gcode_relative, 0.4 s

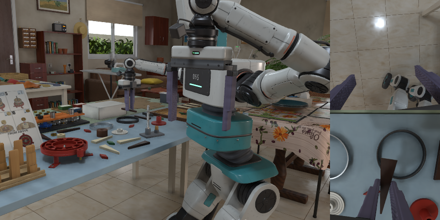R 240 -623 93, 0 0 -100, -93 -38 0, 21. L 359 420 271, 0 0 -100, 56 -83 0, 128. Base. Camera 680 1008 427, -37 -91 -20, -93 37 3

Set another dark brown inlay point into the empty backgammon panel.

T1 G91 G1 X-83.0 Y-50.2 Z0.2 A0.0 B0.0 C2.2 S12.5
